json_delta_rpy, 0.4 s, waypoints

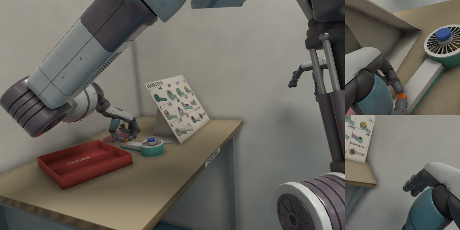R 512 -396 181, 34 5 -94, 93 15 34, 119, tips 21 -14 152, 30 130 154, 6 130 154. L 662 367 28, 1 -1 -100, -26 97 -1, 2, tips 24 -42 133, 27 -74 135, 8 -55 80. Base. Camera -432 378 358, 96 -20 -21, -22 -97 -8

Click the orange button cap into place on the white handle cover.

{"right": {"position": {"x": 0.1, "y": 0.0, "z": -0.3}, "thumb": {"thumb_x": -0.1, "thumb_y": 0.1, "thumb_z": 0.0}, "index": {"index_x": 0.0, "index_y": -0.1, "index_z": 0.0}, "middle": {"middle_x": 0.0, "middle_y": -0.1, "middle_z": 0.0}}, "left": {"position": {"x": -0.1, "y": 0.0, "z": -4.3}, "grip": 0.00, "thumb": {"thumb_x": 2.0, "thumb_y": -16.1, "thumb_z": -7.1}, "index": {"index_x": 3.0, "index_y": 16.0, "index_z": -9.0}, "middle": {"middle_x": 0.0, "middle_y": 0.0, "middle_z": 1.0}}, "base": {"forward": 0.1, "left": 0.0, "turn_left": 0.0}}
